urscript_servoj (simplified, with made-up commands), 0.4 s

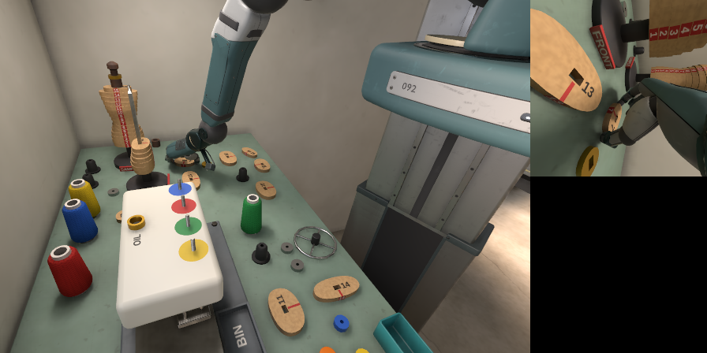R joints 79 90 72 -34 -54, 167 -639 14, -40 -49 -77, 78 -63 0, 41, tips 15 8 124, 15 85 125, 6 44 69. Torso joints 867. Base. Camera 514 99 478, -59 -60 -54, -74 67 7
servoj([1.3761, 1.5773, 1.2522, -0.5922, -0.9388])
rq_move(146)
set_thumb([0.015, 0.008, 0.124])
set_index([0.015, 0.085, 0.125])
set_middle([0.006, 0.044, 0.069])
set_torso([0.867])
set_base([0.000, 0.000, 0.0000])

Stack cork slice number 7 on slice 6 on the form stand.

servoj([1.3700, 1.6278, 1.2600, -0.7743, -1.0935])
rq_move(184)
set_thumb([0.015, 0.010, 0.124])
set_index([0.015, 0.083, 0.125])
set_base([0.000, 0.000, -0.0002])
